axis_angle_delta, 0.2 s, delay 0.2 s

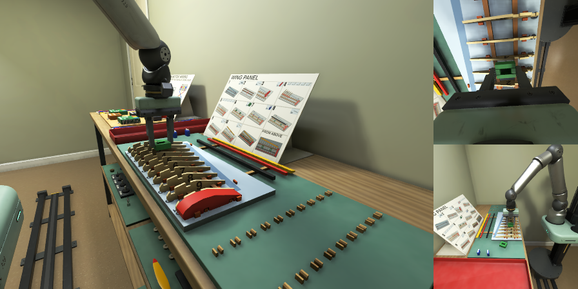R 462 141 79, 0 0 -100, -100 0 0, 43. Camera 265 -420 250, 54 78 -30, 82 -57 1

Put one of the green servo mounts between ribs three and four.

position: 0.0 0.0 -0.9; gripper: 3.3
